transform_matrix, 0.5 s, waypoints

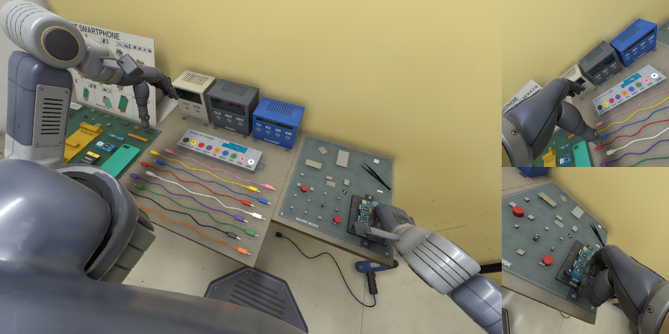R 377 -210 27, 4 0 -100, 100 -1 4, 0, tips 17 35 106, 19 54 108, 7 44 68, -10 41 61, -21 40 55. L 389 392 236, 0 0 -100, -100 0 0, 96, tips 15 12 123, 21 -106 124, 4 -106 125, -13 -107 122, -28 -104 102. Base. Camera 97 27 571, 52 21 -83, 37 -93 0
right matrix: 0.014 0.999 0.038 0.377 1.000 -0.014 0.000 -0.210 0.001 0.038 -0.999 0.027; gripper: 0.000; thumb: 0.017 0.035 0.106; index: 0.019 0.054 0.108; middle: 0.007 0.044 0.068; ring: -0.010 0.041 0.061; little: -0.021 0.040 0.055
left matrix: 0.000 -1.000 -0.002 0.389 -1.000 0.000 -0.002 0.392 0.002 0.002 -1.000 0.236; gripper: 0.096; thumb: 0.015 0.012 0.123; index: 0.021 -0.106 0.124; middle: 0.004 -0.106 0.125; ring: -0.013 -0.107 0.122; little: -0.028 -0.104 0.102
base: 0.000 0.000 0.000

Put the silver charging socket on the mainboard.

right matrix: 0.011 0.999 0.032 0.373 1.000 -0.011 -0.001 -0.216 -0.001 0.032 -0.999 0.023; thumb: 0.018 0.038 0.105; index: 0.019 0.052 0.107; ring: -0.011 0.041 0.061; little: -0.021 0.040 0.056
left matrix: 0.001 -1.000 -0.001 0.390 -1.000 -0.001 -0.001 0.392 0.001 0.001 -1.000 0.236
